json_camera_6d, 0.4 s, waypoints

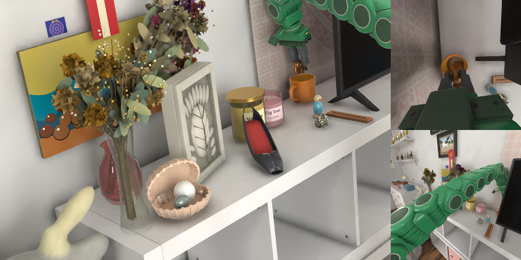R 345 -226 2131, 32 77 54, 76 13 -64, 24. Camera 736, -13 -92 -36
{"arm": {"position": [0.345, -0.226, 2.131], "rotation": [0.566, -0.619, 0.544, 0.758, 0.132, -0.638], "gripper": 0.024}}

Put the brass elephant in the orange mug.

{"arm": {"position": [0.351, -0.226, 2.143], "rotation": [0.560, -0.625, 0.544, 0.762, 0.133, -0.633], "gripper": 0.000}}
